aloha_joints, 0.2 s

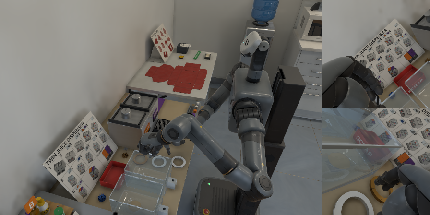R joints 26 7 -64 93 -6 -69 52, 479 146 64, 7 2 -100, 90 42 8, 96, tips 17 -11 122, 29 104 124, 6 105 125, -13 40 66. L joints -18 69 42 130 80 -79 11, 451 429 376, 8 -1 -100, -98 18 -9, 17, tips 17 -30 123, 25 -64 124, 6 -63 125, -13 -40 66. Torso joints 641. Base. Camera 247 1094 1115, 19 -79 -59, -97 -24 1
[-0.319, 1.201, 0.740, 2.265, 1.401, -1.385, 0.201, 0.18, 0.017, -0.030, 0.123, 0.025, -0.064, 0.124, 0.006, -0.063, 0.125, -0.013, -0.040, 0.066, 0.458, 0.126, -1.125, 1.627, -0.100, -1.204, 0.912, 1.00, 0.017, -0.011, 0.122, 0.029, 0.104, 0.124, 0.006, 0.105, 0.125, -0.013, 0.040, 0.066, 0.641, 0.000, 0.000, 0.000]

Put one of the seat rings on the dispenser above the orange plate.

[-0.319, 1.201, 0.741, 2.265, 1.401, -1.385, 0.201, 0.18, 0.017, -0.030, 0.123, 0.025, -0.064, 0.124, 0.006, -0.063, 0.125, -0.013, -0.040, 0.067, 0.486, 0.090, -1.119, 1.569, -0.039, -1.200, 0.879, 1.00, 0.017, -0.010, 0.123, 0.029, 0.104, 0.124, 0.006, 0.106, 0.125, -0.013, 0.040, 0.066, 0.641, 0.000, 0.000, 0.000]
